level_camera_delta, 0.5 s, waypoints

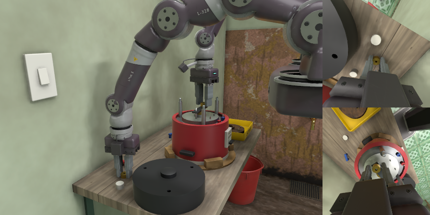R 150 213 880, 1 100 0, 62 0 -79, 32. L -126 387 695, 0 100 0, -96 -1 26, 21. Base. Camera 402, -1 25 97, 100 3 0

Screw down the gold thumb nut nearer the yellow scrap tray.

R500499500499371500500 L500500500500501501479 B500500500
